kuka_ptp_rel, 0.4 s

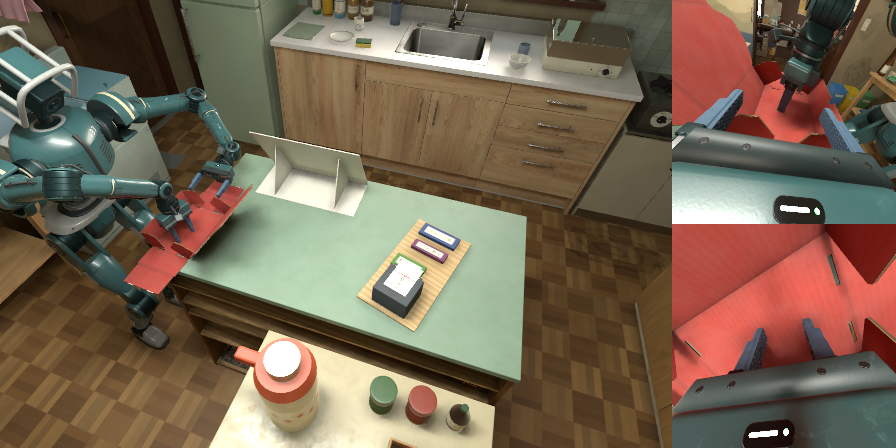R joints 114 0 -131 102 -78 49 -74, 406 10 876, 13 -1 -99, -26 -96 -2, 52. L joints 59 67 -81 100 -15 54 -105, 422 157 969, 2 -99 -16, -100 -2 -2, 108. Torso joints 387. Base. Camera 1269 -648 1945, -25 62 -74, 93 37 -1

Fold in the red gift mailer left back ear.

R: PTP_REL {A1 -0.02, A2 0.01, A3 0.01, A4 -0.04, A5 0.03, A6 0.02, A7 -0.06}
R: GRIP(51.5)
L: PTP_REL {A1 -0.05, A2 -1.48, A3 0.22, A4 -1.50, A5 -0.02, A6 1.98, A7 -0.47}
L: GRIP(110.0)
